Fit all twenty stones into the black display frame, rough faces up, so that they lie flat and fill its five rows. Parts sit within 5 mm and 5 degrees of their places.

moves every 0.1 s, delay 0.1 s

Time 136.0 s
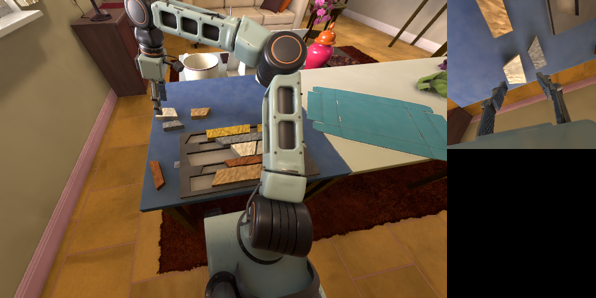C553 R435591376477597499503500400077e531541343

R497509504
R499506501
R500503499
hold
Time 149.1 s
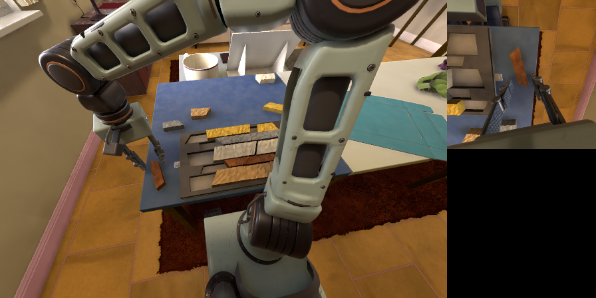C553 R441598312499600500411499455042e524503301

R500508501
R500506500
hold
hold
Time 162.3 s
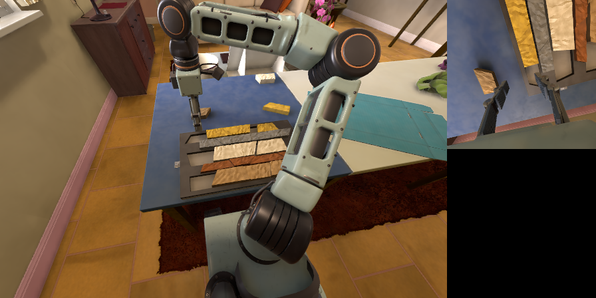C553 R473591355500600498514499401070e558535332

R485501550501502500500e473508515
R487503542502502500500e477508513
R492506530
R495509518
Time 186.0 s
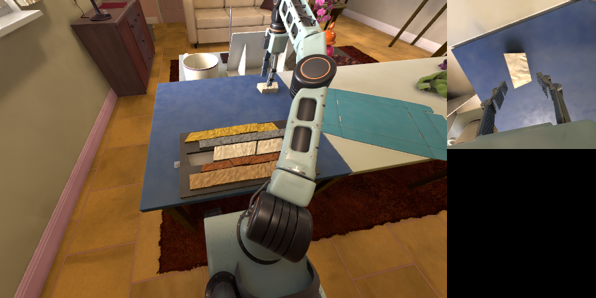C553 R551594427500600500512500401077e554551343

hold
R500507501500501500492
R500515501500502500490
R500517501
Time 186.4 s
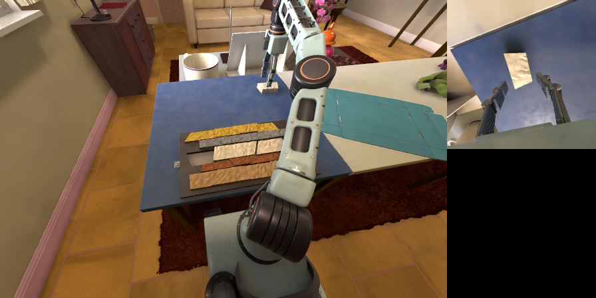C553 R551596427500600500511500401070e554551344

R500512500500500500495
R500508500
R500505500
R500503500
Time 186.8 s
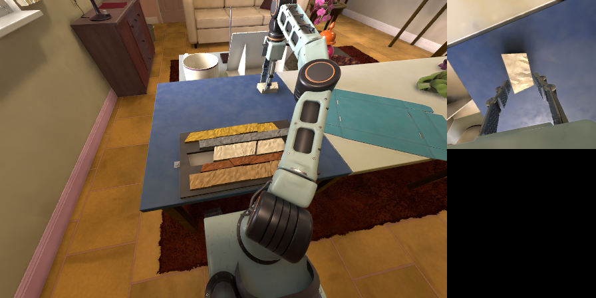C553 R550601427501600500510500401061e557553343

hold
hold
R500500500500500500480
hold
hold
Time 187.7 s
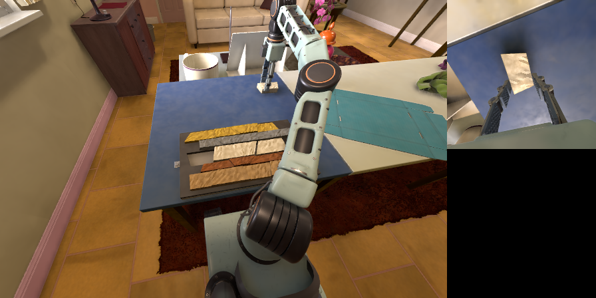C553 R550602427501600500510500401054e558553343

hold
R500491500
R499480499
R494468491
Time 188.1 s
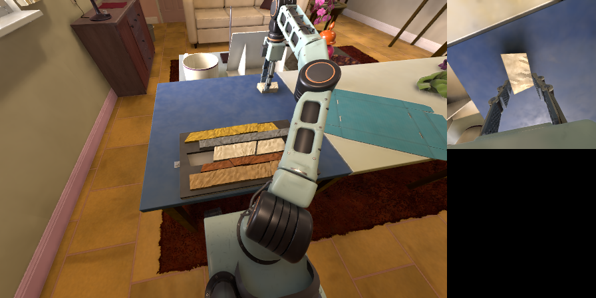C553 R551601427500600499510499401054e557553343

R487463483
R481473472
R474488464500499500500
R471496457
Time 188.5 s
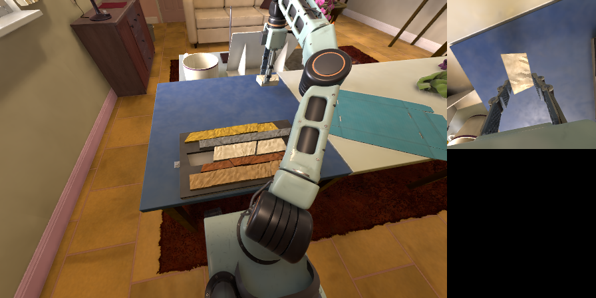C553 R545588420501600500510500401054e560545338

R466498451499499501500
R463499448
R463499448499499501500e517489479
R462499448
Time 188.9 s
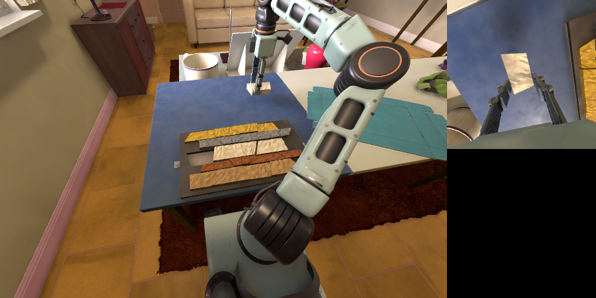C553 R531588400501600501512501401054e572538326

R462499447499499501500
R462499448
R462498448499499500500e499488488
R462498448499498500500
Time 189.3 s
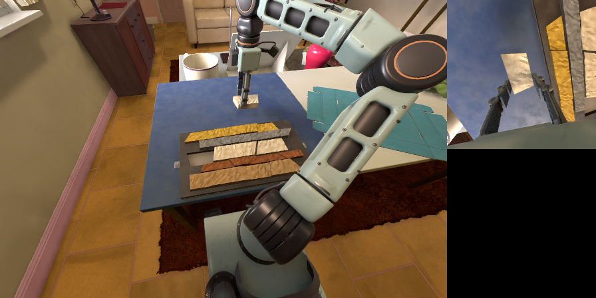C553 R514588377500600501513501401054e576533317

R462499448
R462499447e491486493
R462498448499499500500e488487496
R462498449e484486497
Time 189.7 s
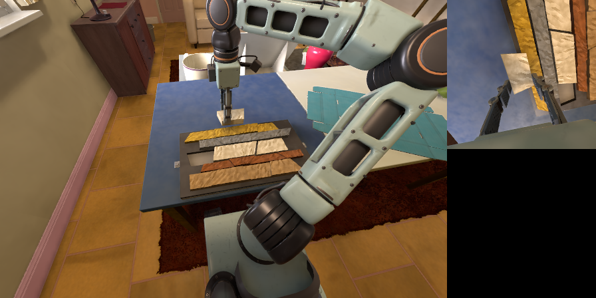C553 R497588354500600501514501401054e574527312

R462498449499499501500
R462498449
R464499452499499501500e477484498
R471501461e479488501
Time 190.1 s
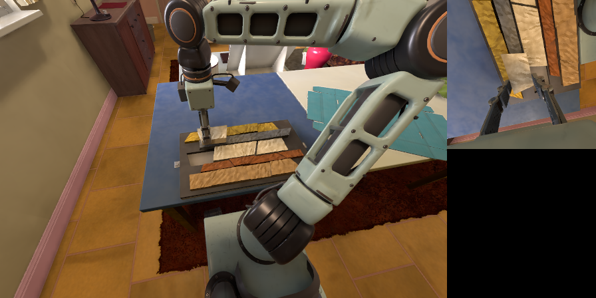C553 R481588332500600500516500401054e566519310

R479505473499499501500e484492501
R488507484e490496501
R494506494e495499501
R498503499e498500501
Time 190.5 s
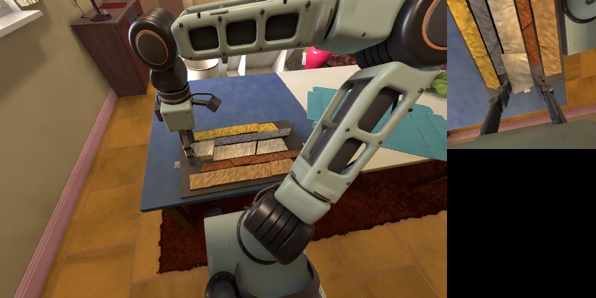C553 R472591319500600500517500401054e559515310

Re499500501
hold
hold
R501504501500500499500
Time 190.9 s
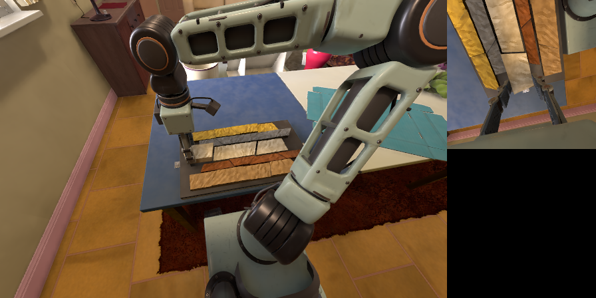C553 R471592319499600499517500401054e559516310

R502509501
R505506501501499499500
R508502501
R506501501
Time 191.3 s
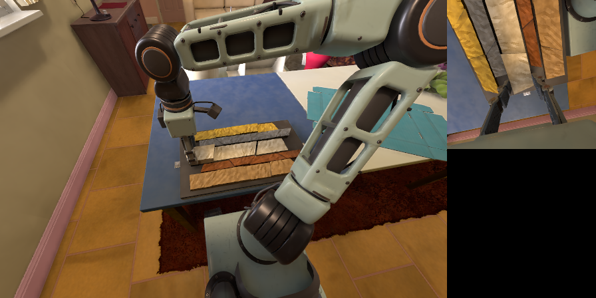C553 R473595319500600500518500402054e559516310

R502502501
R500504500
R500505499e499502503
R500505500500500500500
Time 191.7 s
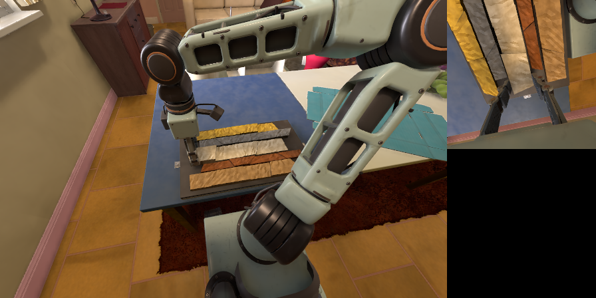C553 R474597320500600500518500402054e560516310

R500503500
hold
hold
R500501500500500500510
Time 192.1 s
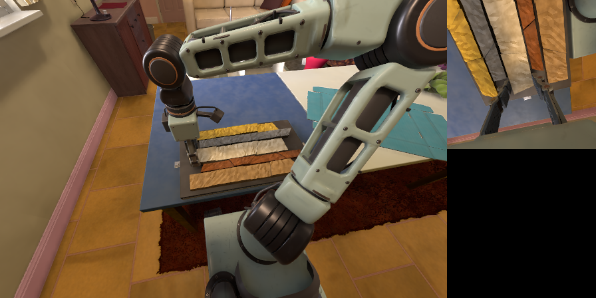C553 R474598320500600500518500402054e560516311

R500501500500500500509
hold
R500500500
hold
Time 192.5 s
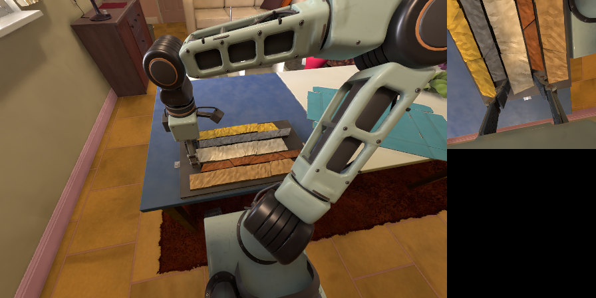C553 R474599320500600500518500402063e560516311

hold
R500492501
R499483502500500500527
R499472503
R499463504e501499497
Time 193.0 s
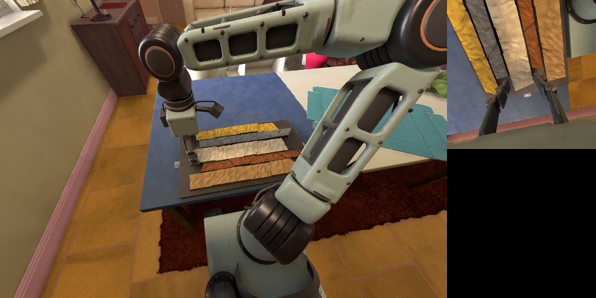C553 R473593320500600500518500402065e560516310

R499459505e499498498
R499459505e496496497
R499465503e495495496
R499472503e494495497
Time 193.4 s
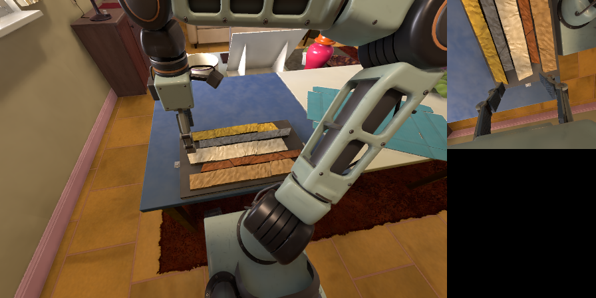C553 R473576322499600500517500402090e560515309

R499482502
R499490501
R500496501
hold
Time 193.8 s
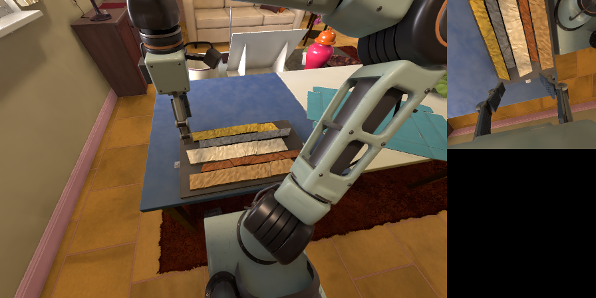C553 R473569323500600500518500402090e558513308

hold
R500500500
hold
hold
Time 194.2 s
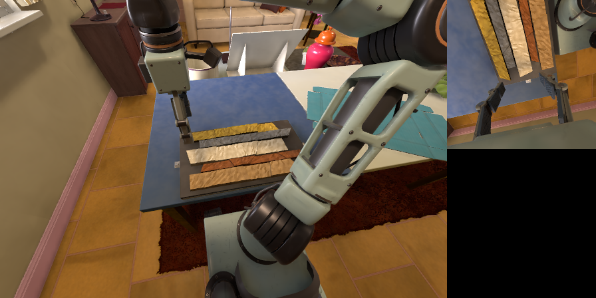C553 R473569323500600500518500402090e558513308

hold
hold
hold
hold
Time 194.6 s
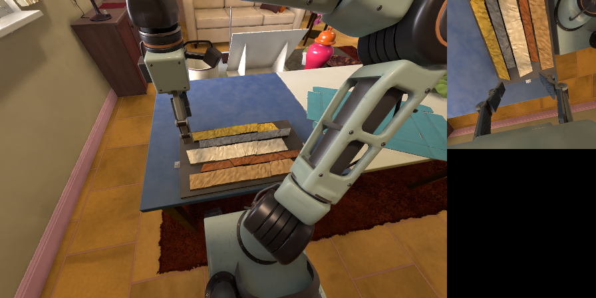C553 R473569323500600500518500402090e558513308

done
